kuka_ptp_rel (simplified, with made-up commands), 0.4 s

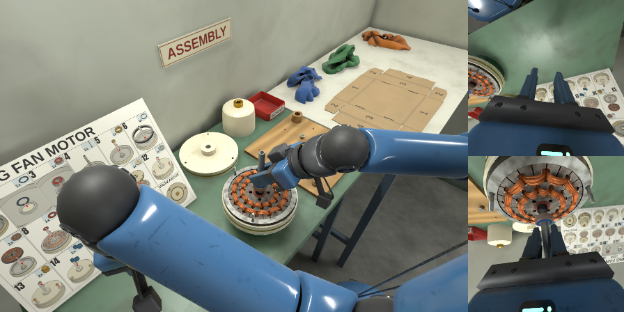R joints -47 -5 105 -27 -65 40, 453 49 143, 68 12 -73, -18 98 0, 22. L joints 23 3 112 7 -111 -50, 440 340 176, 13 -7 -99, 50 87 0, 34. Torso joints 788. Base. Camera 198 372 618, 51 -49 -71, -72 -70 -3

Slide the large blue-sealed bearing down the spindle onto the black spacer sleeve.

R: PTP_REL {A1 0.26, A2 0.04, A3 -4.01, A4 -0.69, A5 3.57, A6 1.73}
L: PTP_REL {A1 -0.02, A2 0.25, A3 -0.44, A4 -0.01, A5 0.09, A6 0.01}
